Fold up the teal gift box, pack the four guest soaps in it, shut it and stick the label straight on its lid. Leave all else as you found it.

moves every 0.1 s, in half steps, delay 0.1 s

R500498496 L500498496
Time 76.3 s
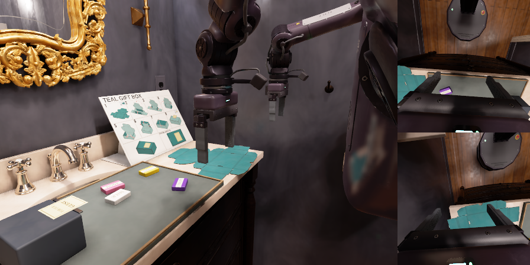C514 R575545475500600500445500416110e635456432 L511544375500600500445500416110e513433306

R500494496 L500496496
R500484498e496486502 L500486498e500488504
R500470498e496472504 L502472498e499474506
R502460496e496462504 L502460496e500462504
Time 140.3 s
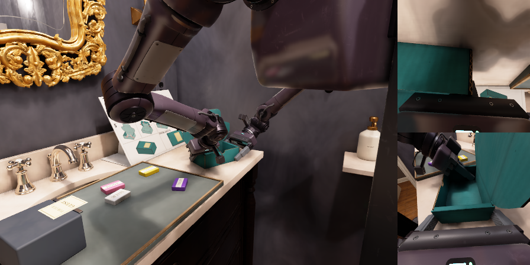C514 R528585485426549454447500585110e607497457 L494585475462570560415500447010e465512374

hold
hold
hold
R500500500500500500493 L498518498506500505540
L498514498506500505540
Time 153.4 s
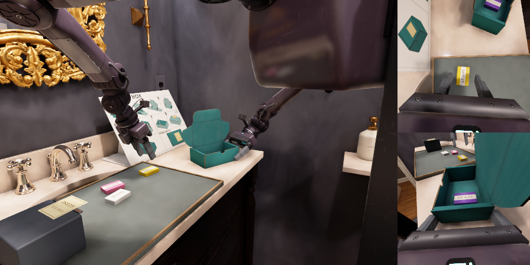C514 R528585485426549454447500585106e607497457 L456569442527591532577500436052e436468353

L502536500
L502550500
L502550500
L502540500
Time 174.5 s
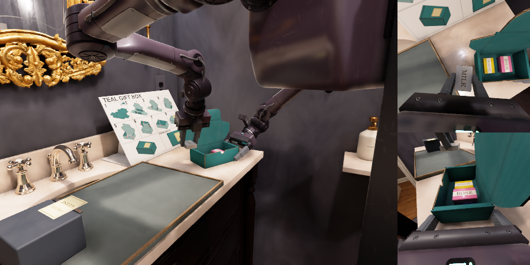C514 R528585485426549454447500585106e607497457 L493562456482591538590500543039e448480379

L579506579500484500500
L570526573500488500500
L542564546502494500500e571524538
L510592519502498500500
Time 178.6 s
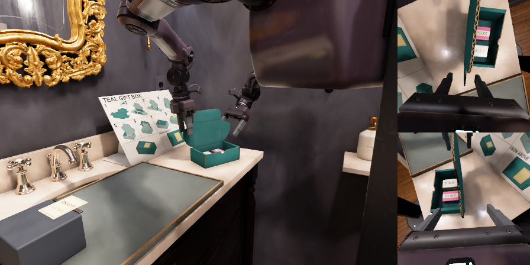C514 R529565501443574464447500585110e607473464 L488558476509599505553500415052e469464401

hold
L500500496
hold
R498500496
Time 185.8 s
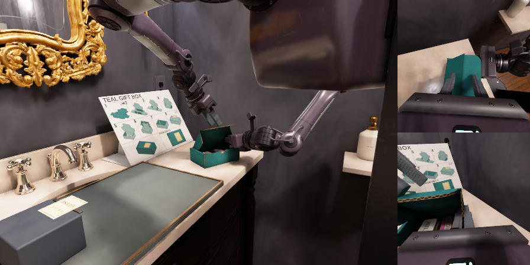C514 R530569490450523584586502551002e619506450 L518551476553581525553492416039e457463392

L501536492
L496534504
L491532509
L489524511
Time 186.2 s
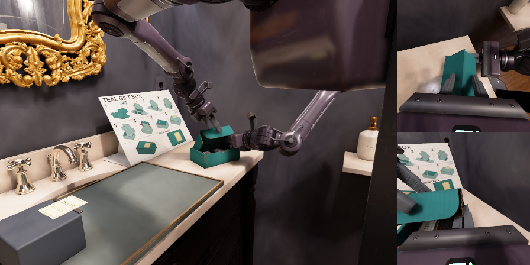C514 R530569490450524583586502551002e620505451 L517558477553581525553491415040e459467394

hold
L496508500
hold
hold
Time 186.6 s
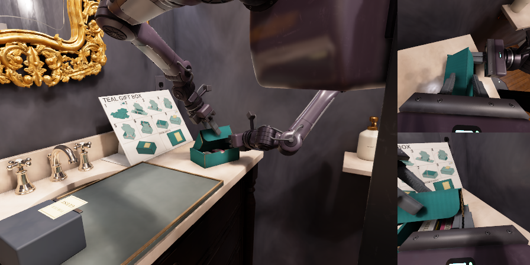C514 R530569490450524583586502551002e620505451 L517559478553581524553491415040e460468394

hold
R500498498500500500514
hold
hold
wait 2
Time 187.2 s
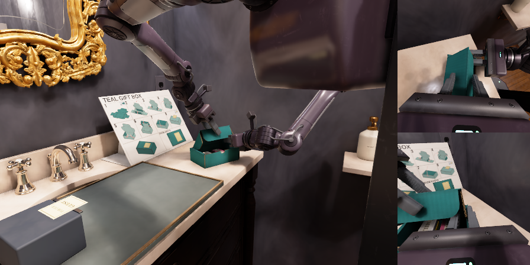C514 R530569490450524583586502551016e620505451 L517559478553581524553491415040e460468394

hold
R505496486
R517490465
R528486452e527508486 L499508494506500505500
R533484449500496498500e544514478 L503514488515500511500
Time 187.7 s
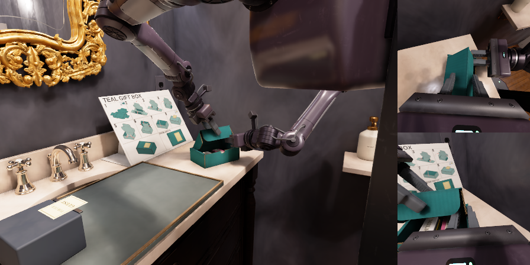C514 R532568485450524583586502551016e623506449 L517559478553581525553492415040e459468394

R536484461501480492500e573478492 L506522482525498516500
R539482485499452484500 L508526481528498519500
R540488506496432478500e622380509 L508526483528498519500
R537498515492426475500e607382494 L507526485526500518500
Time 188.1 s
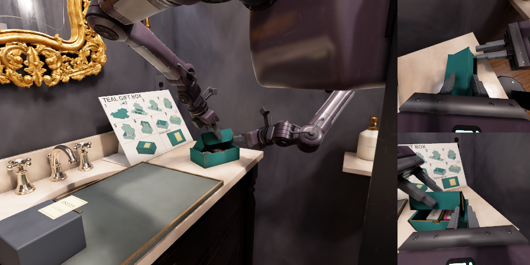C514 R539565479438528574576496565016e637499449 L518562476544581538553511416041e456468391

R527506516492424473500 L508526483525500516500
R516510518492424473500 L508524483523500514500
R508516521492424473500 L508520479508500505500
R502518524493426471500 L508514475483500490500
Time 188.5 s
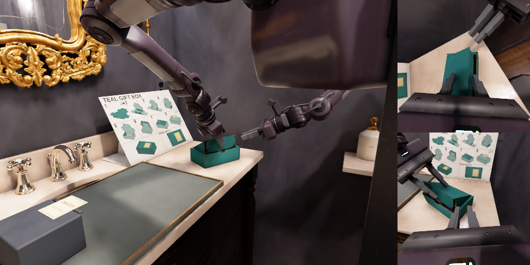C514 R545566484415546523521490597016e651477450 L520568473533577555550535421041e454472388

R498518526495426471500e427484548 L508514477466500479500
R496518526494426473500e393488557 L505520484460500476500
R496516522494434477500 L503524490466500481500
R496508520496450482500 L501518494477498486500
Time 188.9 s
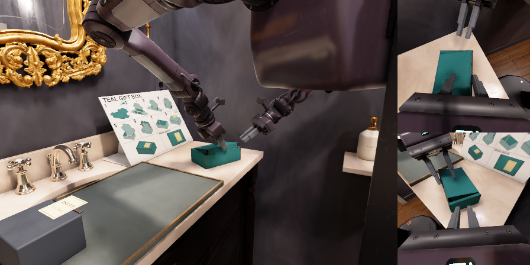C514 R545571489426562475465495593016e631473460 L522571470545582537553509415040e456473390

R499504510497468488500 L501510494489498493500
R500498500501486494500 L501504494494500497500
L501502494498500500500
hold
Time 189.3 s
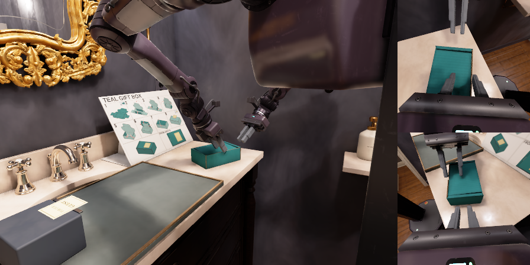C514 R544572492437567460447500585016e622472463 L522573470549582531553500415040e457474391

hold
L499468494498500500489
L493436489496496502500
L468422475486482505500
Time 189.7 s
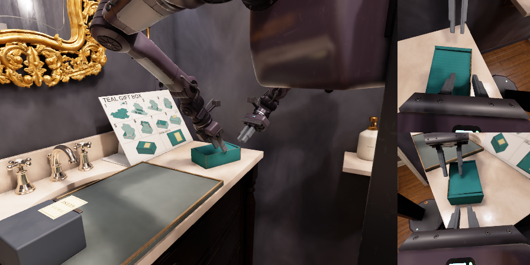C514 R544572492437567461447500585016e622472463 L522571469548582530553500415040e457473391

L442432451471466509500
L423446437463456515500
L414462430460450519500
L410474428462446521500
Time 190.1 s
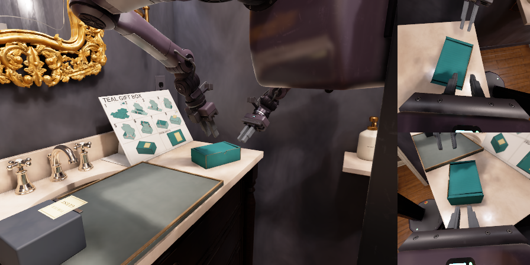C514 R544572492437567461447500585016e622472463 L509555459534591522574489434029e449460383

L410484426464444523500e489468483
L408492425466442525500e495474490
L408496424469440529500e499480494
L406494423473440532500e499484494
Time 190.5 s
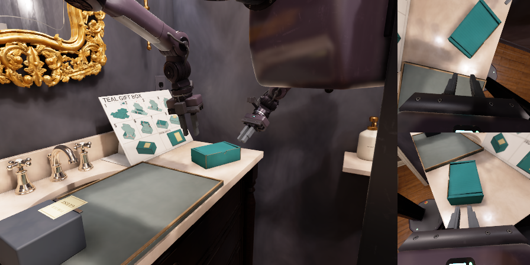C514 R544572492437567461447500585016e622472463 L492552445514599509594490468029e447455379

L408492424477440534500e502474496
L408494424481440536500e506468501
L408494424484440539500e512464505
L408496425488442541500e515464509
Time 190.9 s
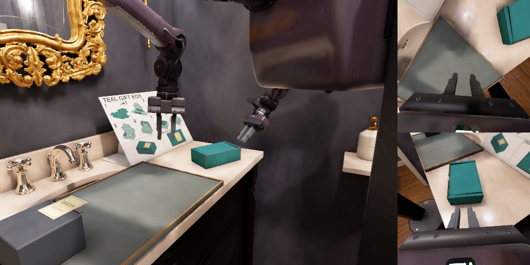C514 R544572492437567461447500585016e622472463 L469551427486598490597516518029e447447377

L412498428490446541500e517472514
L429498439495456534500e513488513
L448498455498468526500e511490511
L470500473499482516500e515490515
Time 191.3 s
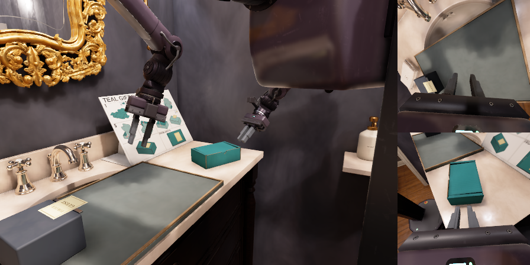C514 R544572492437567461447500585016e622472463 L453551414467591476576541550029e449442378

L489500487497492506500e513494515
L498500496
L500500498500500500500
hold
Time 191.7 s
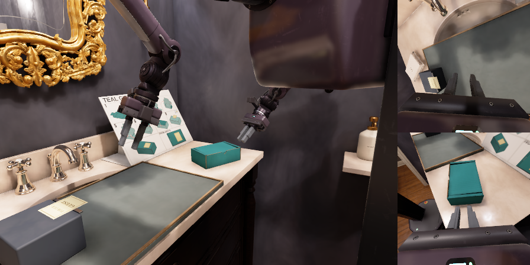C514 R544572492437567461447500585016e622472463 L450551411464589473571545554029e450441379

hold
L500498496
hold
R504498498 B500500501
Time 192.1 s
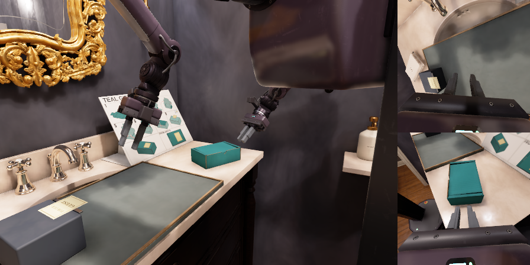C514 R544572492437567461447500585016e622472463 L450551411464589473571545554029e450441379

R508498499 B500500503
R512498499500502500500 B500500506
R516498499500504500500 B500500508
R522498500500504500500 B500500511
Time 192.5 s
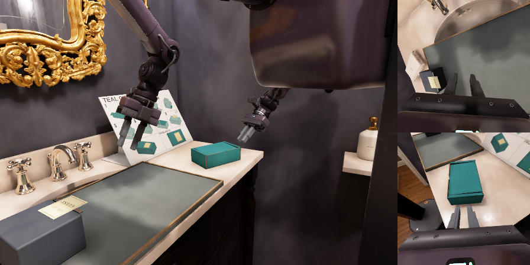C514 R544572492437567461447500585016e622472463 L449551409464589472570545555029e450441377

R526498500500506500500 B500500513
R530498501500506500500 B500500514
R532498501500506500500 B500500516
R536498501500508500500 B500500518
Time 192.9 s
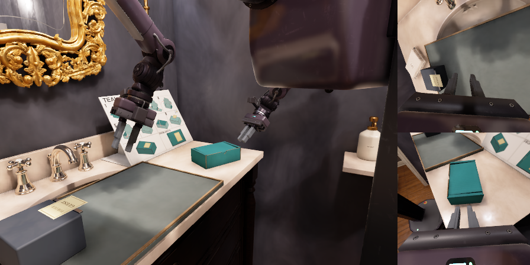C514 R545572492437567461447500585016e622471464 L447551405465589471568545557029e449441374

R538498501500508500500 B500500519
R542498502500508500500 B500500520
R544496504500508500500 B500500522
R544496504500508500500 B500500523
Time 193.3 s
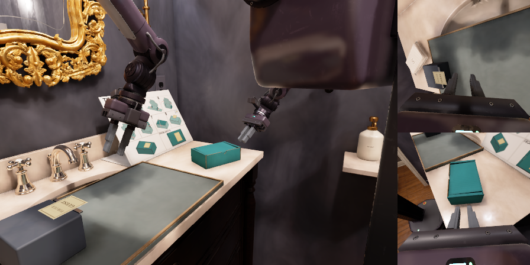C514 R545572492437567461447500585016e623470466 L443551398467589469565545561029e448441367

R546498502500510500500 B500500523
R548498502500510500500 B500500523
R548498502500508500500 B500500523
R546498502500508500500 B500500523
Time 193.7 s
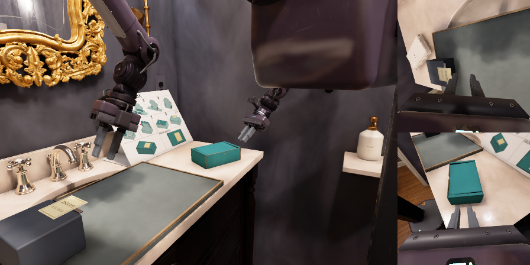C514 R545572492437567461447500585016e623469468 L440551389469589467560545566029e447441359

R544498502500510500500 B500500523
R544498504500510500500 B500500522
R542498502500508498500 B500500521
R540498502502506498500 B500500520
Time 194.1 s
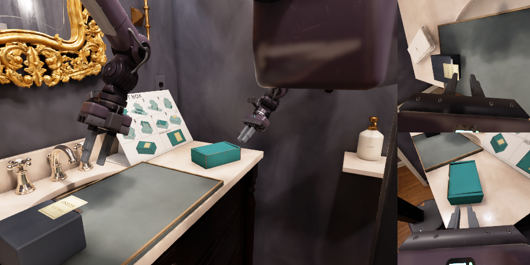C514 R545572492437567461447500585016e622468469 L438551380472589465556545570029e446441350

R536498501502506500500 B500500518
R534498501500508500500 B500500516
R532498503500506500500 B500500515
R526498500500504500500 B500500514
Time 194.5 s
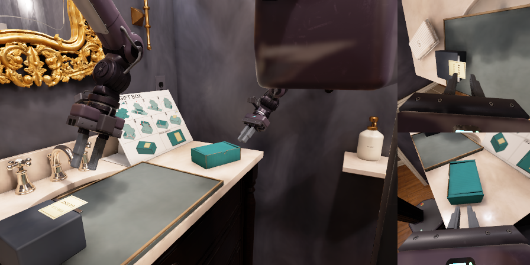C514 R545572492437567461447500585016e622467470 L436551373474589463552545573029e446441343

R522496500500504500500 B500500512
R518496500500504500500 B500500509
R514498499 B500500506
R508498497500502500500 B500500504
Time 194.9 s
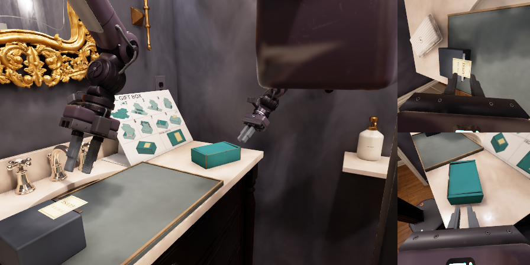C514 R545572492437567461447500585016e621467470 L435551368475589462549545574029e446441339

R504498496
hold
hold
L499518494500498500500
L497538492
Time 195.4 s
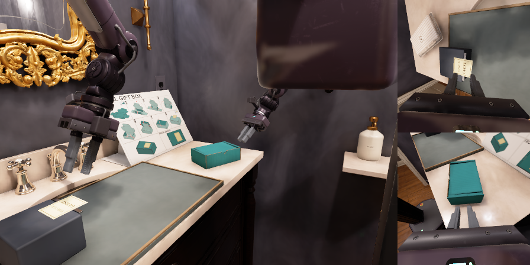C514 R545572492437567461447500585016e621467470 L435551368475589462549545575029e446442338

L497544492500496500500
L497542492
L495538490
L493532485
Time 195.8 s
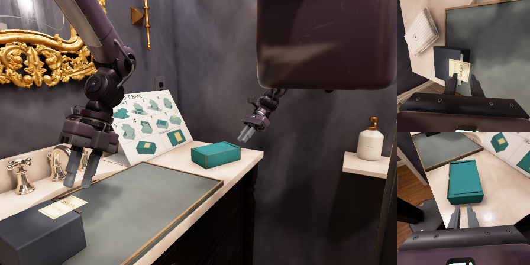C514 R545572492437567461447500585016e621467470 L435560367476589461547546576029e446447340

L493524485
L495516486
L495508488
L495502490
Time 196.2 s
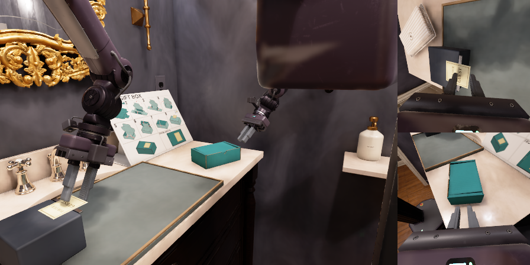C514 R545572492437567461447500585016e621467470 L433565364476589461547546575029e445451340

L495494491
L497488492
L497488492
L499490494
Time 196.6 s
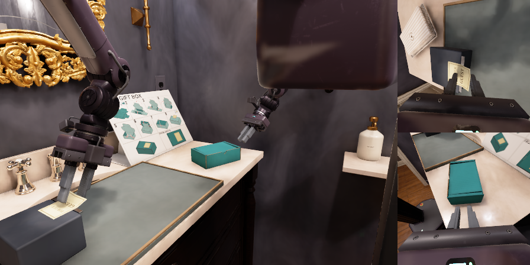C514 R545572492437567461447500585016e621467470 L432564363476589461547545576029e444449338

L500492496
L500496496
hold
hold
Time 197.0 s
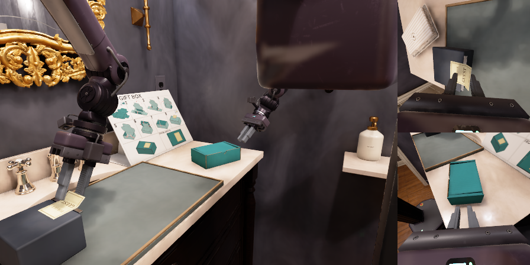C514 R545572492437567461447500585016e621467470 L432563363476589461547545576029e444449338

L500500498500500500471
hold
hold
L500498496
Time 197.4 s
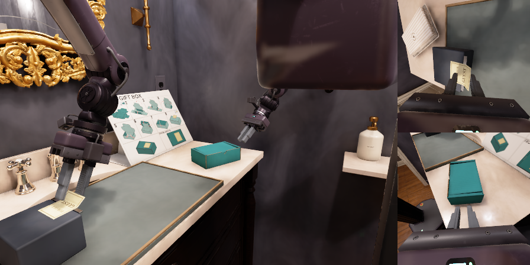C514 R545572492437567461447500585016e621467470 L432563363476589461547546575029e444449338

hold
hold
hold
hold
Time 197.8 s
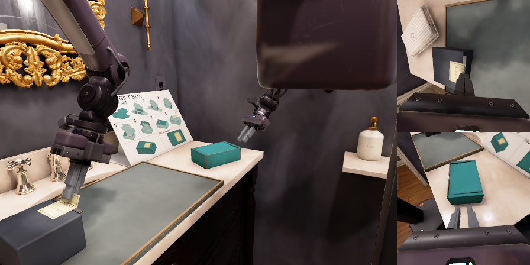C514 R545572492437567461447500585016e621467470 L432563363476589462547545576000e444449338

hold
L500494496
L504484502
L509466511
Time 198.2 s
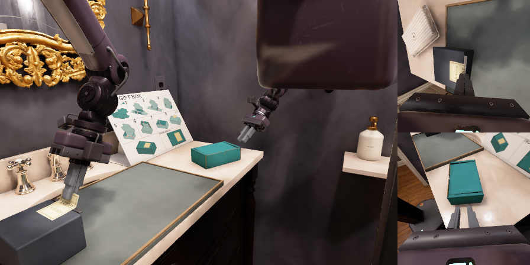C514 R544572492437567461447500585016e621467470 L432563363476589461547545576000e444449337

L513448517e509468507
L516424524502502500500
L521412532502508498500e521440508
L533436555504526496500e529444531
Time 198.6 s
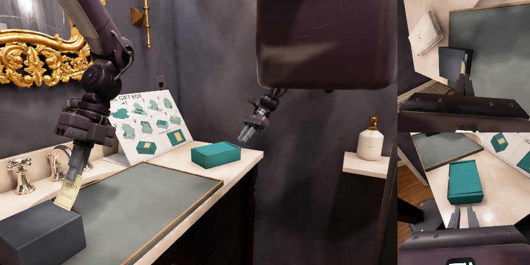C514 R545572492437567461447500585016e621467470 L435551367476589462548545576000e446442337

L543470580509544495500e530466545
L548488595509552495500e526484548
L550494597509556495500e526492550
L550496597508556497500e520502546
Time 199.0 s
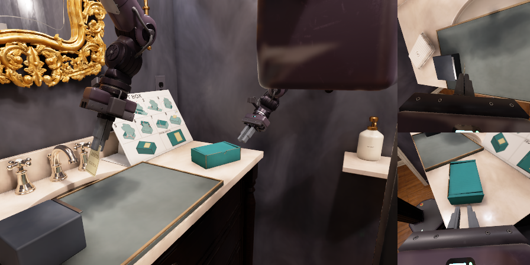C514 R545572492437567461447500585016e621467470 L443542384470592474569540561000e452433345

L550496595508556499500
L550496593508556503500
L552494595508554505500
L552494595505554509500
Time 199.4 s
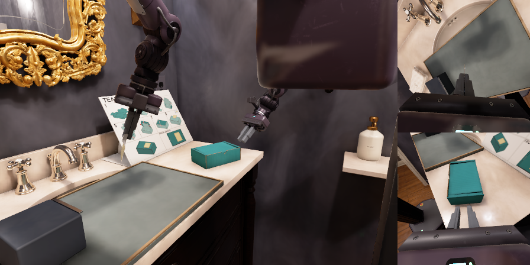C514 R544572492437567461447500585016e621467470 L455541408462593496590537524000e459432358

L550494597505554510500
L548494595505554514500
L550496595503554516500e559500558
L550498595502552518500e555514555
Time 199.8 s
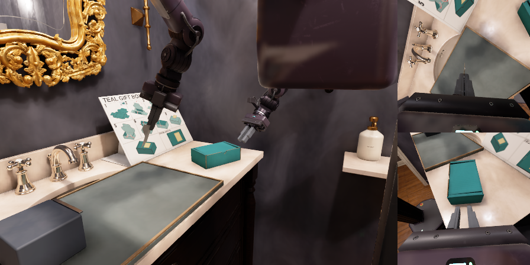C514 R545572492437567461447500585016e621467470 L465540428457589513589544492000e467432367

L550498595502552522500e536540547
L550504591502550522500e522562544
L545512584502544522500e519570540
L526524550501528514500e508562525
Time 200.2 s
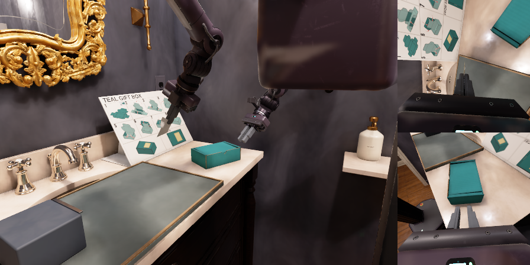C514 R545572492437567461447500585016e621467470 L476541449453582532571557459000e476439378

L509530515e495550510
L498520496502502500500e492532503
L497508494
L501502494
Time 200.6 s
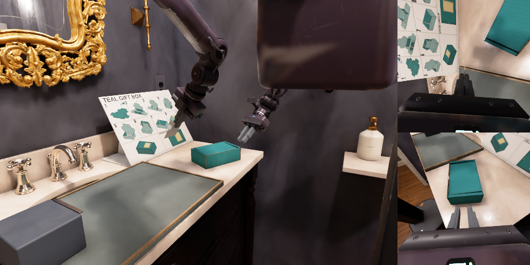C514 R545572492437567461447500585016e621467470 L480546457452579538562561451000e476449381

hold
hold
hold
hold
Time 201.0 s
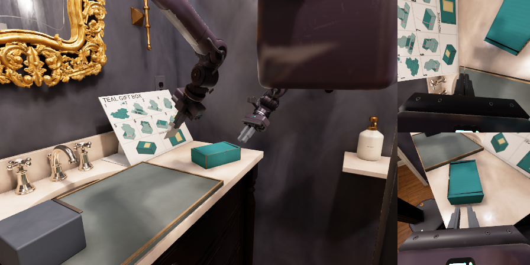C514 R545572492437567461447500585016e621467470 L480546456452579538562561451000e476450381

R496496496 B500500499
R493496493500498500500 L498498496 B500500497
R488498495 B500500494
R484498495500496500500 B500500492
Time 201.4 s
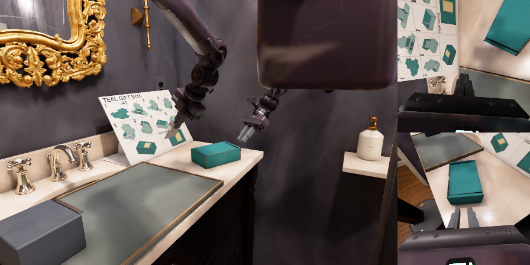C514 R544572492437567461447500585016e621467470 L480547457452579538562561451000e476450381

R480498494 B500500490
R474498494500496500500 B500500488
R471496491502494500500 B500500485
R467496491502492500500 B500500484
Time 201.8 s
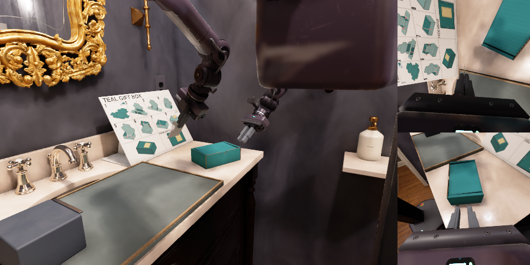C514 R544572492437567461447500585016e622467470 L484547460453579540560561449000e477450385

R465496491500492500500 B500500482
R463498491500492500500 B500500481
R461498488500492500500 B500500479
R459498488500492500500 B500500479
